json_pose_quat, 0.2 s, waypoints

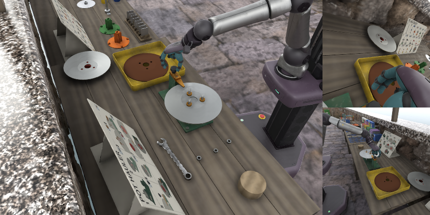R 658 -40 940, 3 0 -100, 79 -61 2, 45, tips 16 17 124, 23 77 125, 7 77 125, -10 40 66, -21 39 60. Base. Camera 915 858 1674, -16 -66 -73, -98 22 1
{"arm": {"position": [0.658, -0.040, 0.940], "rotation": [0.005, 0.896, 0.443, 0.012], "gripper": 0.045, "thumb": [0.016, 0.017, 0.124], "index": [0.023, 0.077, 0.125], "middle": [0.007, 0.077, 0.125], "ring": [-0.010, 0.040, 0.066], "little": [-0.021, 0.039, 0.060]}, "base": [0.000, 0.000, 0.000]}

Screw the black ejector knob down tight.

{"arm": {"position": [0.655, -0.042, 0.946], "rotation": [0.004, 0.892, 0.451, 0.005]}}
